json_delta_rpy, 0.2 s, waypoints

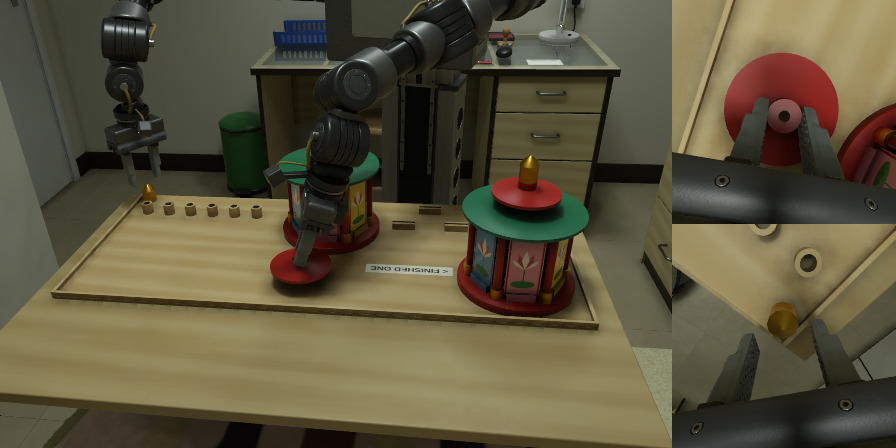R 572 -411 64, 0 0 -100, 94 -35 0, 46. L 724 40 60, 14 -31 -94, -91 -42 0, 27. Base. Camera 1472 455 595, -79 -37 -49, -40 91 -4

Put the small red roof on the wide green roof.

{"right": {"position": {"x": -0.3, "y": 0.0, "z": 0.4}}, "left": {"position": {"x": -9.5, "y": -1.5, "z": 58.8}, "rotation": {"roll": -0.1, "pitch": 0.1, "yaw": -0.1}, "grip": 0.00}, "base": {"forward": -0.1, "left": 0.0, "turn_left": 0.0}}
